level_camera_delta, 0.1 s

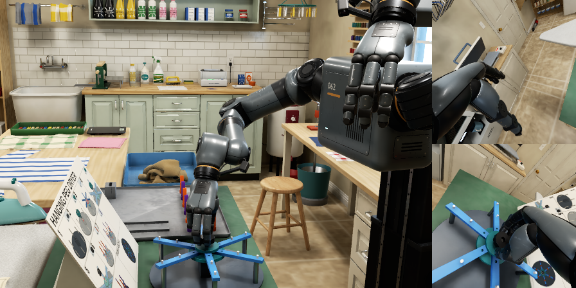R -13 503 1082, 2 100 0, -26 0 -97, 30, tips 16 24 123, 26 72 125, 6 70 124, -13 41 59. L 228 125 719, 1 100 0, 47 0 88, 96, tips 17 13 122, 29 -106 123, 6 -107 125, -18 -107 121. Base. Camera 605, 0 24 97, 100 -2 0

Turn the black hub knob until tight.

R500502500500549500485t502512498i499493499m500495499r500501498 L500500500 B500500500
